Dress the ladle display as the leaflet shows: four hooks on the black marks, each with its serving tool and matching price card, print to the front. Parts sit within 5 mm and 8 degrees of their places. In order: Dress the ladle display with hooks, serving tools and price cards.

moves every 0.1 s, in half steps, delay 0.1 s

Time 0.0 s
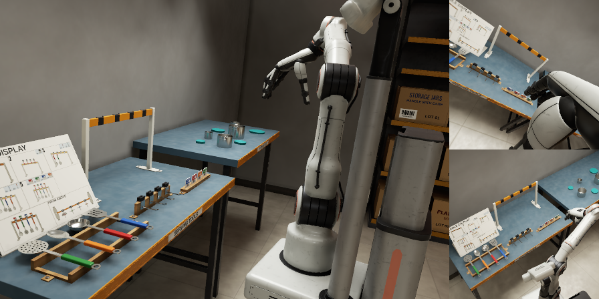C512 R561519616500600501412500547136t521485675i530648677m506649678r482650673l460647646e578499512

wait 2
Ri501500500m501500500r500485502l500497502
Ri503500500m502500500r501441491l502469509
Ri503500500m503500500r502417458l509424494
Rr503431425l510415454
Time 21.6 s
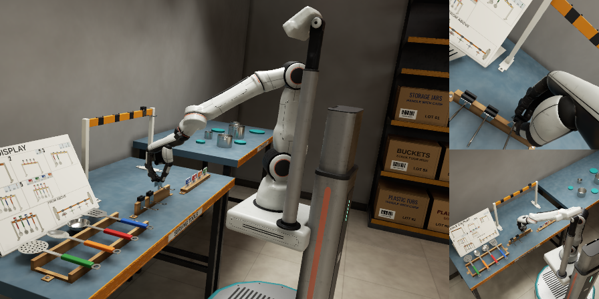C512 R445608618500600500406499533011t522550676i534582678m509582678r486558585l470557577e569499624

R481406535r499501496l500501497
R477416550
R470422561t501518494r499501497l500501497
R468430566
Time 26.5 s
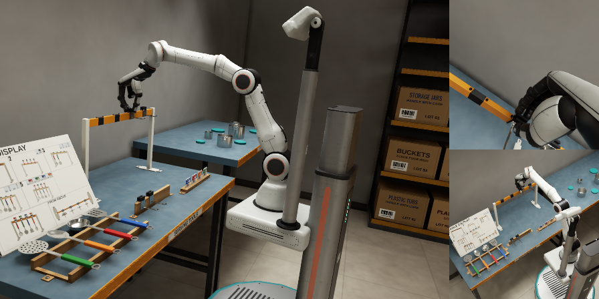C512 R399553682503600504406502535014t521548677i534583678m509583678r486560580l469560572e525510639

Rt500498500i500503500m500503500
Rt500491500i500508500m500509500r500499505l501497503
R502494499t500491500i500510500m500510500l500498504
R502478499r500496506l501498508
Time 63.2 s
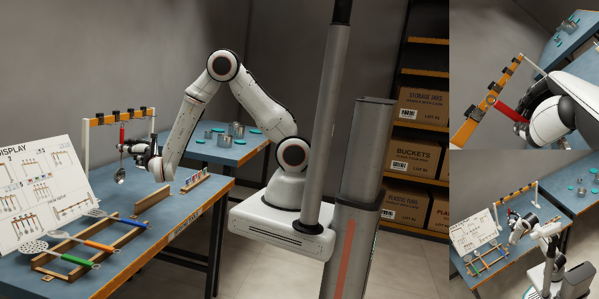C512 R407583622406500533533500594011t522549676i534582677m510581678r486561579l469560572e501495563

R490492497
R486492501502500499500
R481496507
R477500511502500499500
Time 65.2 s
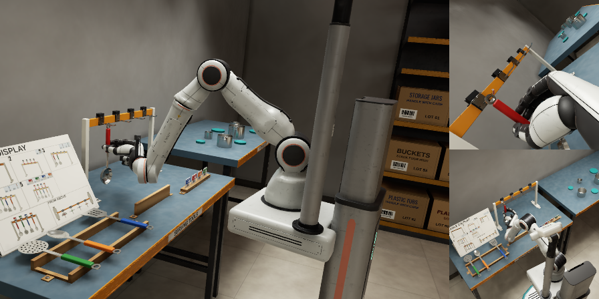C512 R393586627406500533533497594017t523546676i533585678m510584678r486561579l469560572e494504566

Rt499492500i500508500m500510500r500497504l501497503
R506496500t499490500i500510500m499512500r500496505l500498504
R521496494t500493500r500497509l501497508
R540496487r500499506l501500505
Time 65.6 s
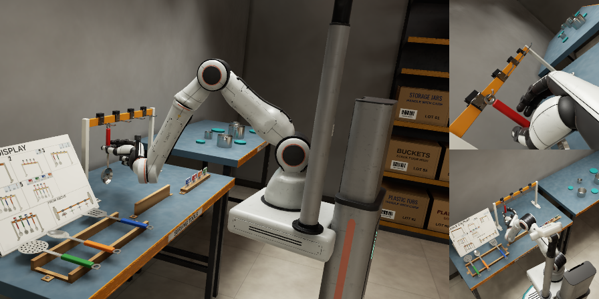C512 R393586626406500533533497594035t521538676i533593678m509594678r486558584l469557576e494504566

R560498479502498499500l501500503
R576498470506494500500i500501500r500500503l500500502
R582498457514484497500r500500503l500500502
R574498443521476494500r500500503l500500502
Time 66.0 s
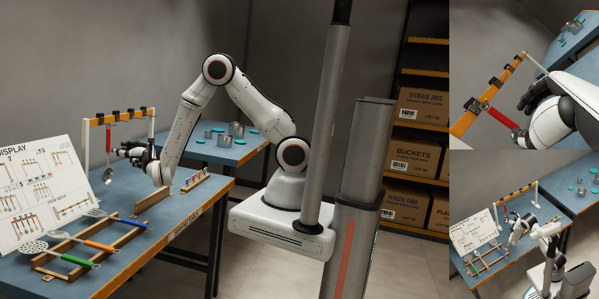C512 R407586621405501530530494595038t522536676i533596678m509596678r486557590l469556581e498499564

R556498435525474492500r500500503l501500502
R534498429525472492500
R517498429526472494500l501499502
R505498431526472494500
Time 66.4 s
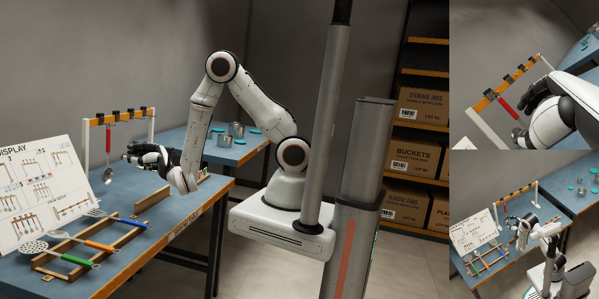C512 R417586605401504512510475596038t522536676i533596678m509596678r486557593l470556584e500496564

R498500434525472492500
R497498437525472492500
R496498439525470492500
R496496441525470492500
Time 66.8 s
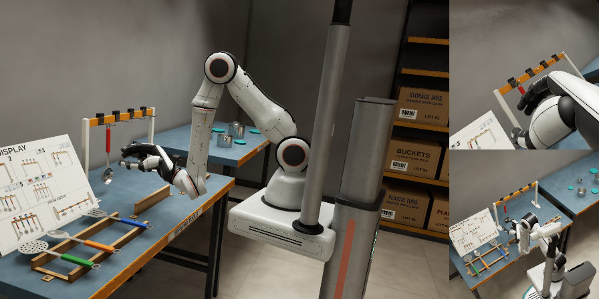C512 R417587590401510493490457590038t522536676i533596678m509596678r486557594l470555585e499497564

R498496445523472493500
R498496445525472492500
R496496446524472491500
R497496448524472491500
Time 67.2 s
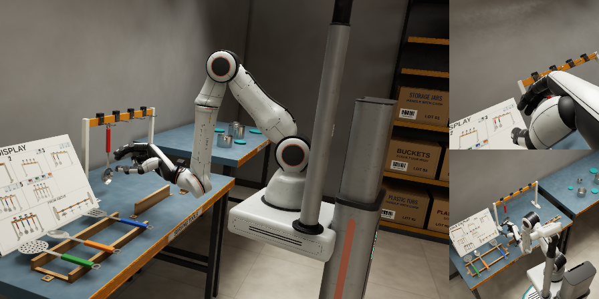C512 R416587577405519476470443576038t522536676i533596678m509596678r486557594l470555585e501496567

R497496448524472491500
R497496448524470491500
R495494448524470491500
R496494450524472491500
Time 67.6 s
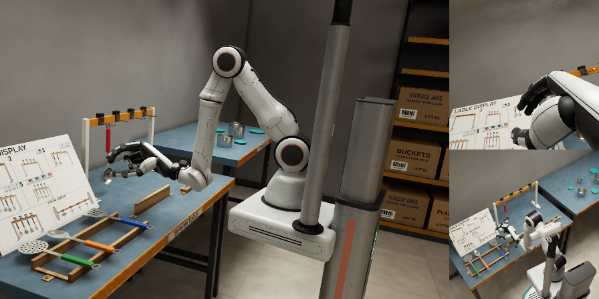C512 R415587565413531462452434557038t522536676i533596678m509596678r486557594l470555585e506492569

R497494448527472492500
R497494449527472492500
R496494450524472491500
R495494448524472491500
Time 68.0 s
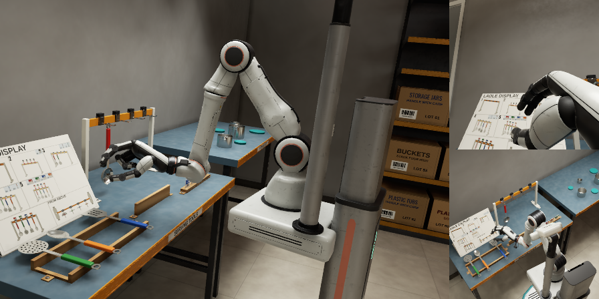C512 R414587551425546452437428529038t522536676i533596678m509596678r486557594l470555585e513486568

R495494448526474490500
R495494448526472490500
R495494448524472491500
R495494448525474492500
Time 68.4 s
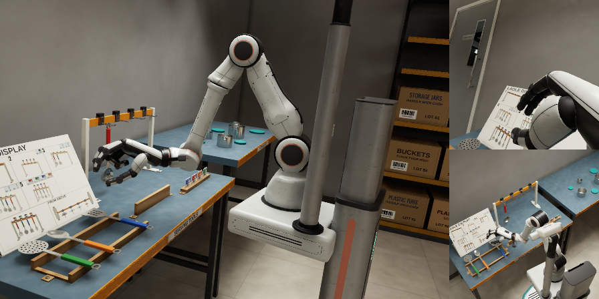C512 R413587541438559448429430506038t522536676i533596678m509596678r486557594l470555585e518483566

R494492446527474492500
R494492446526472490500
R493492445524472491500
R493494443525474492500
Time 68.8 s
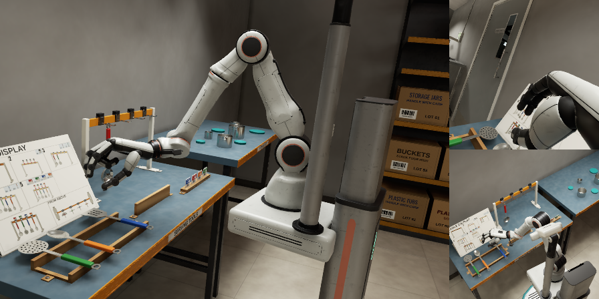C512 R413587529453572450426436478038t522536676i533596678m509596678r486557594l470555585e523479562

R493494443527474492500
R495494442527474492500
R494494440525474492500
R493496438522474491500
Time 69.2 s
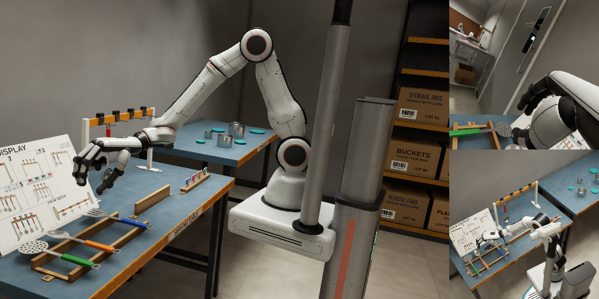C512 R412588516467584457429448452038t522536676i533596678m509596678r486557594l470555585e525478558

R493500438522474491500
R494504440523474493500
R494510440523474493500
R496516439523476493500
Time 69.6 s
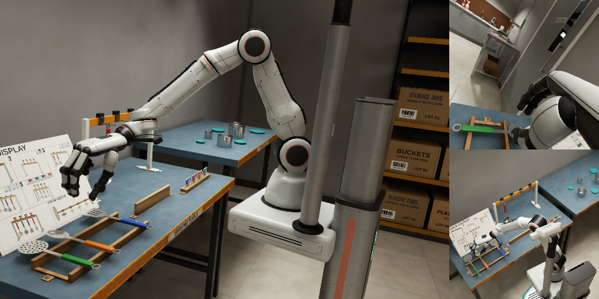C512 R411590503481593468438463431038t522536676i533596678m509596678r486557594l470555585e522479554

R496530439523476493500
R496540441523474493500
R497556448522474491500
R498566456522474491500
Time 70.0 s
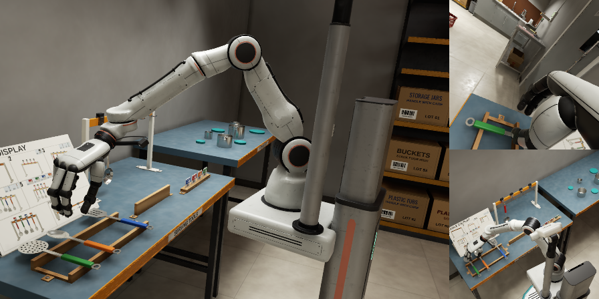C512 R410598490492598483451481415038t522536676i533596678m509596678r486557594l470555585e514484547

R498578467523476493500
R498578479519478495500
R502566489512486498500
R502550495504494500500
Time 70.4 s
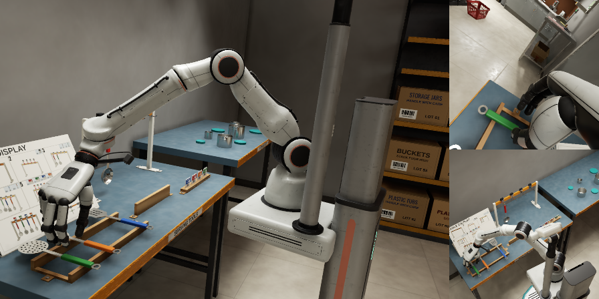C512 R409615485500600499466499406038t522536676i533596678m509596678r486557594l470555585e502496540

R502524499501498502500
hold
R503496501
hold
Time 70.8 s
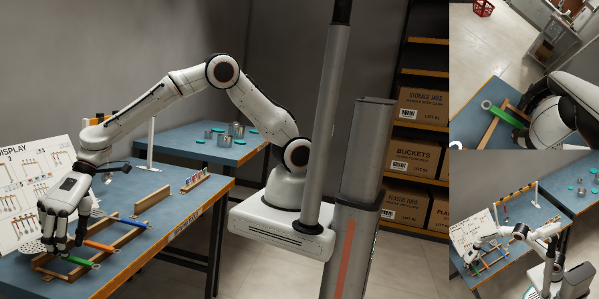C512 R409620484500600500468500405038t522536676i533596678m509596678r486557594l470555585e499499538

R503498501
hold
hold
R503498503
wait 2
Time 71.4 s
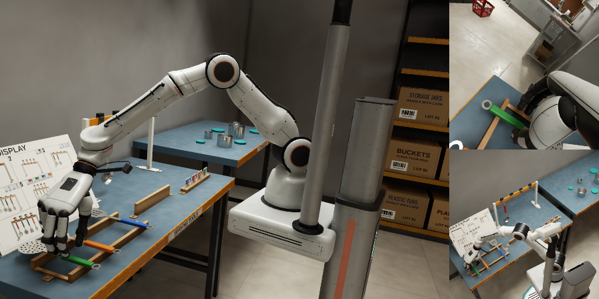C512 R409620485500600500467500405038t522536676i533596678m509596678r486557594l470555585e499499539

hold
R501514497t500504500i500496500m500494500
R501532497
R502536499t499504500i500496500m500494500
R502526499500500500500t499504500i500495500m500494500
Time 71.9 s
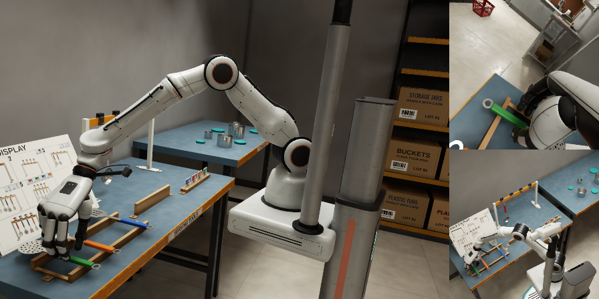C512 R409624484500600500468500405032t522539676i533593678m509592678r486557594l470555585e497501538

R504514500m500494500
Rt500504500i500495500m500494499
R503498501t500504500i500495500m500494499
Rt500504500i500495500m500495500
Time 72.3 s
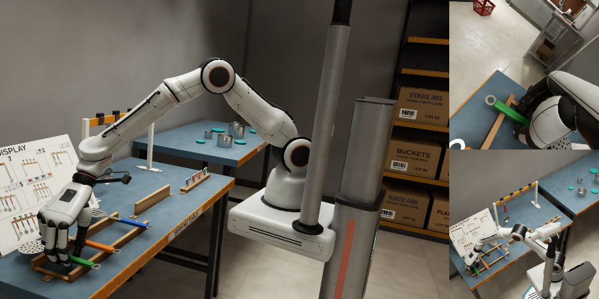C512 R409628484500600500468500405021t521543676i533588678m509585678r486557594l470555585e496503538

Rt500501500i500495500m500501500
Rt500499500i500495500m500501500
Ri500495500
Rt501508498i500497499m500496499
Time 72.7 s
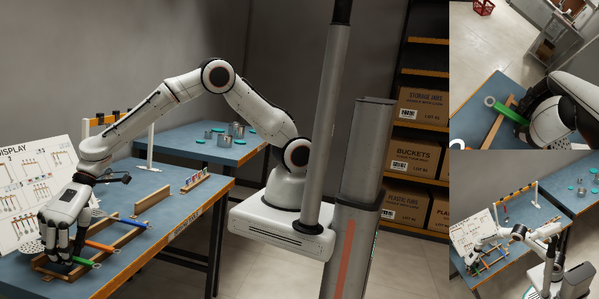C512 R409628484500600500468500405017t521545677i533582678m509583678r486557594l470555585e496503538

Rt502525492i498492496m499489495r500501496l500501497
R503494501t504538486i497485493m499483492r500500496l501500496
R502478499t505539484i496482492m499482491r500500496l501501496
R501458502i497481492r500500496l501501496
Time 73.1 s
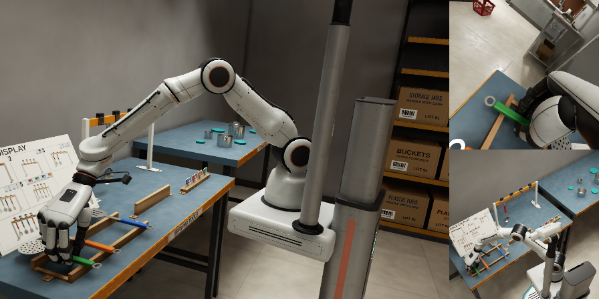C512 R409628484500600500468500405012t521548676i533581678m509581677r486558591l470556582e496503538

R501434504494504502500m498481490r500500496
R504416509491510504500r500501496l500501497
R504404522483518507500r500501496l500501497
R507404534479522506500
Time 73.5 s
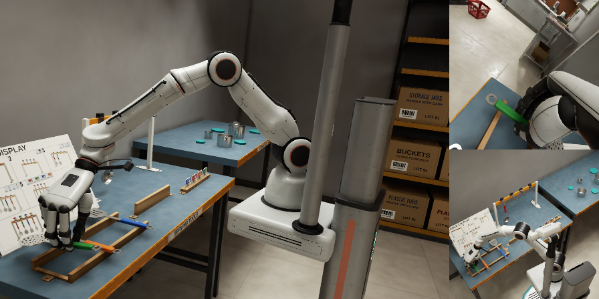C512 R409615485498600496464496407011t521548676i534580678m509581677r486557586l470557578e502496540

R508410548477524507500m499482491r500501496l500501497
R509424557475526508500
R510440565475526508500r499501497l500501497
R510452569477524507500
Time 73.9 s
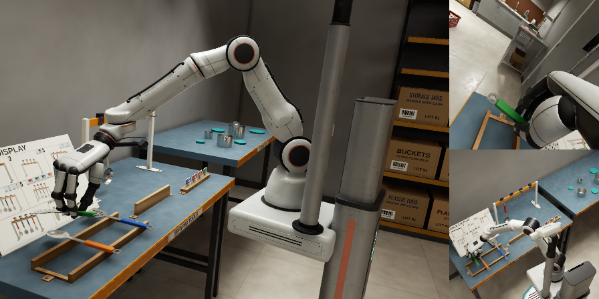C512 R410596494490597480448477417011t521548676i534580677m508581677r486559582l469559574e515484548

R511466571477524507500r499502498
R512474575475526508500
R512482575475526508500
R511488571477526507500
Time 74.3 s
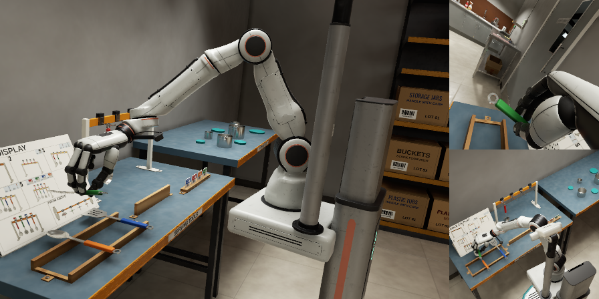C512 R411587508479591465436460435011t521548676i534580677m508581677r485560579l469559572e524478555

R512496570477526507500
R512498570478526509500
R512498568478526509500
R511498567475526508500
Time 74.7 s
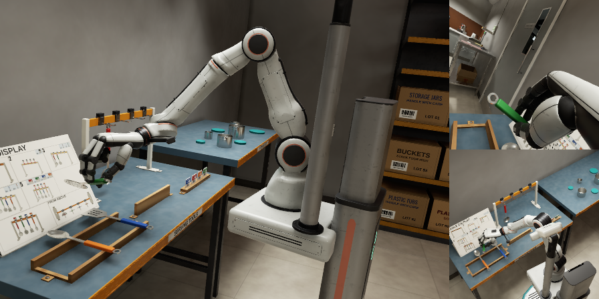C512 R413585524465582455428445457011t521548676i534581677m508581677r485560579l469559572e527477560

R510500565475524508500
R512500564475526508500
R511498562475526508500
R511498560476526509500
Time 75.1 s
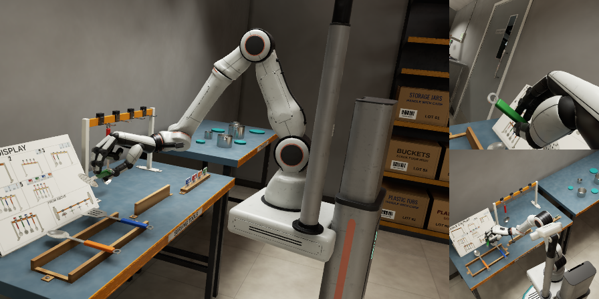C512 R414584538450570449426435483011t521548676i534580677m508581677r485560579l469559572e526478565

R511500560476526509500
R511500560475526508500
R510500558475524508500
R510500558476524509500
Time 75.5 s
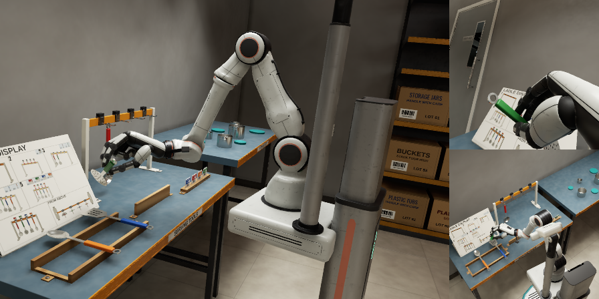C512 R415582552436556448430430511011t521548676i534581678m508581677r485560579l469559572e523480570

R509500557476526509500
R509500557475526508500
R508500555475526508500
R507500557476526509500
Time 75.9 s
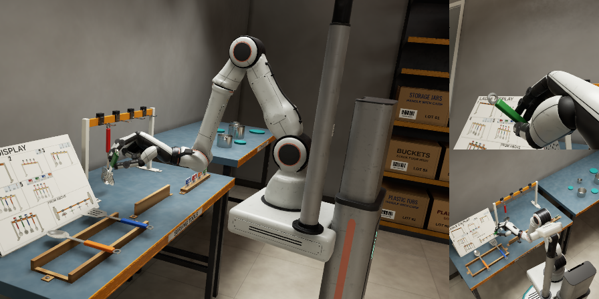C512 R417582565423543453439430536011t521548676i534580678m508581677r485560579l469559572e519484574

R509500557476526509500
R509500557476526509500
R508498555476526509500
R507498557476526509500
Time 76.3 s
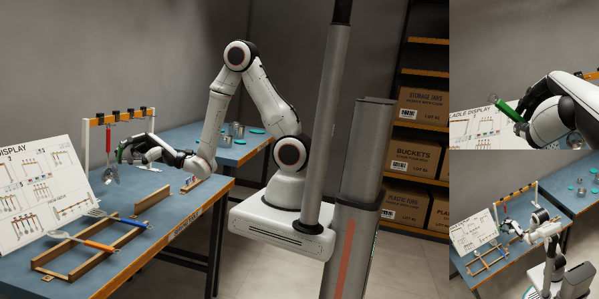C512 R418581578412530462453435560011t521548676i534580678m508581677r485560579l469559572e514487576

R507498557474526510500i495480492r500501500
R506498560474526510500
R506498560476526509500
R506496560476526509500
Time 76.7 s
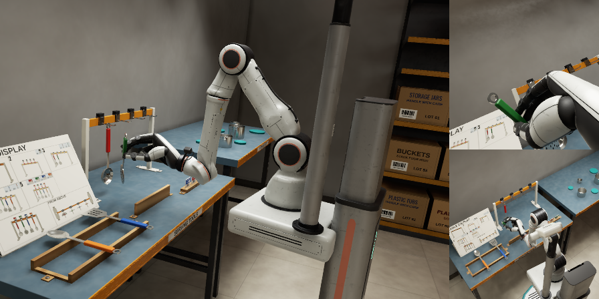C512 R419580592405518476470446579011t521548676i533581678m508581677r486561580l469559572e511490577

R506496560476528509500
R506496564475528508500
R506494566475526508500
R505494569476526509500
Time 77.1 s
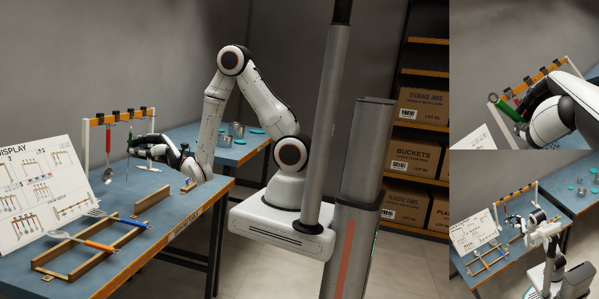C512 R420579607401509493490461591011t521548676i533581678m508581677r486561580l469559572e510491575

R505494573476528509500
R506494577474528510500
R506492581476526509500
R502494587475528508500
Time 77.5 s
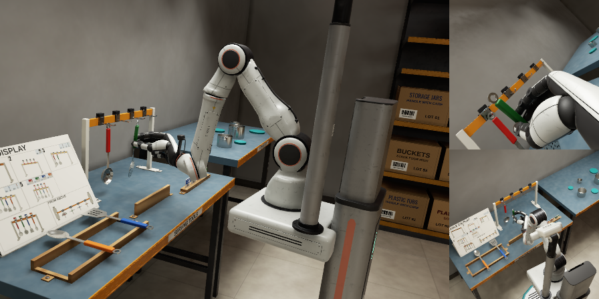C512 R422577625401502511511479597011t521548676i533581678m508581677r486561580l469559572e511490575

R492506585477526507500
R480520574481522505500
R472530550486514503500
R470528529492510501500
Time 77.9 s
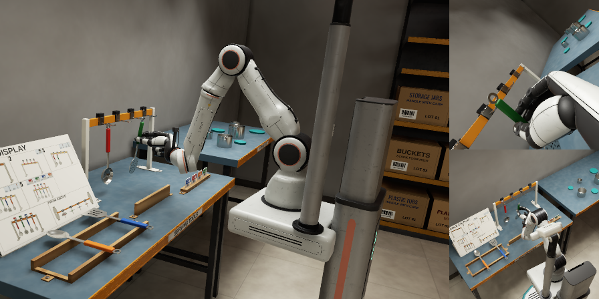C512 R420579644404500529529496596011t521548676i533581678m508581677r486561580l469559572e510491578

R483516511
R494504500498502501500
hold
hold
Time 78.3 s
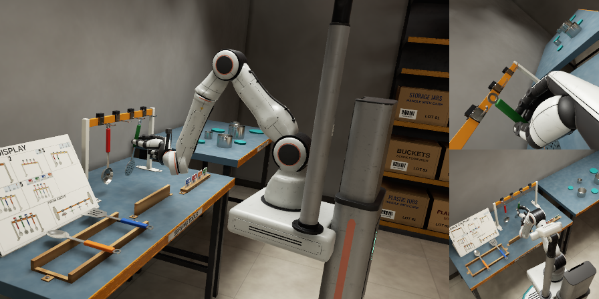C512 R416583648406500533533500594011t521548676i533581678m508581677r486561580l469559572e506495579

hold
R502498499
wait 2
R501498497
hold
R502498499
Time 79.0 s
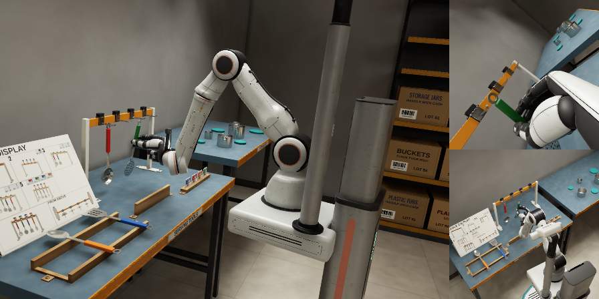C512 R416583648406500533533500594011t521548676i533581678m508581677r486561580l469559572e506495579

hold
R499496503499500498500t504537484
R494494502499500496500
R493492503497502493500
R493492503498504490500
